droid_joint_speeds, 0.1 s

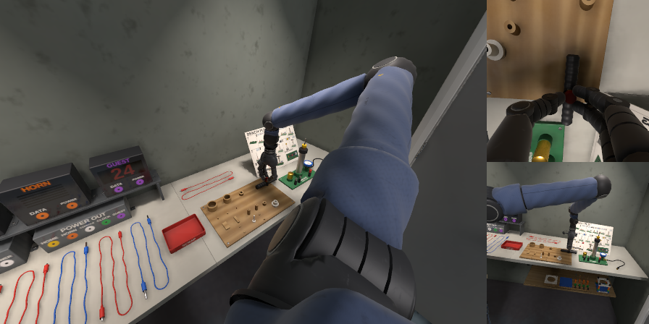R joints 20 109 -49 104 -59 10 118, 415 -838 53, 0 -1 -100, 93 -36 1, 11, tips 0 -16 177, 15 18 178, -15 18 178. Torso joints 655. Base. Head -57 33. Camera 100 -85 700, 45 -70 -55, -84 -54 0

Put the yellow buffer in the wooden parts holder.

[0.03, 0.09, 0.06, 0.05, -0.07, 0.07, 0.01, 1.00, 0.000, 0.000, 0.000, 0.000, 0.000, 0.000, 0.000, 0.000, 0.000, -0.001, 0.000, 0.000, 0.00, 0.00, 0.00]
